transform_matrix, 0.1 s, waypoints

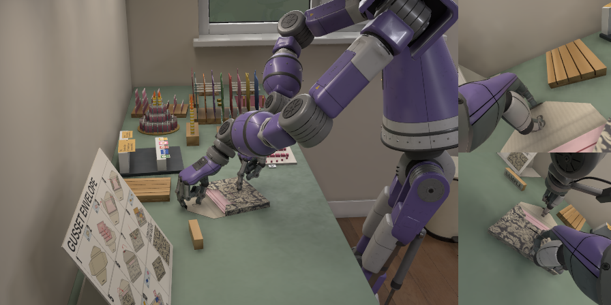R 371 30 31, -11 -8 -99, 80 59 -13, 0, tips 33 78 94, 29 109 122, 5 40 64, -10 38 59. L 526 177 17, 10 -5 -99, -80 -60 -5, 16, tips 15 -26 124, 15 -71 125, 6 -44 74, -10 -40 66. Base. Camera 104 1533 730, 21 -90 -37, -97 -22 -1
right matrix: -0.596 0.795 -0.111 0.371 0.803 0.591 -0.076 0.030 0.006 -0.134 -0.991 0.031; gripper: 0.000; thumb: 0.033 0.078 0.094; index: 0.029 0.109 0.122; middle: 0.005 0.040 0.064; ring: -0.010 0.038 0.059
left matrix: 0.592 -0.799 0.102 0.526 -0.799 -0.599 -0.054 0.177 0.104 -0.050 -0.993 0.017; gripper: 0.016; thumb: 0.015 -0.026 0.124; index: 0.015 -0.071 0.125; middle: 0.006 -0.044 0.074; ring: -0.010 -0.040 0.066
base: 0.000 0.000 0.000

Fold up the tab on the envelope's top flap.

right matrix: -0.597 0.792 -0.130 0.369 0.802 0.588 -0.100 0.028 -0.003 -0.164 -0.986 0.025; thumb: 0.033 0.078 0.095; index: 0.028 0.103 0.123; ring: -0.010 0.037 0.059
left matrix: 0.596 -0.798 0.091 0.525 -0.795 -0.602 -0.069 0.176 0.110 -0.031 -0.993 0.017; gripper: 0.017; thumb: 0.015 -0.023 0.125; index: 0.015 -0.068 0.125; middle: 0.006 -0.044 0.075; ring: -0.010 -0.040 0.067
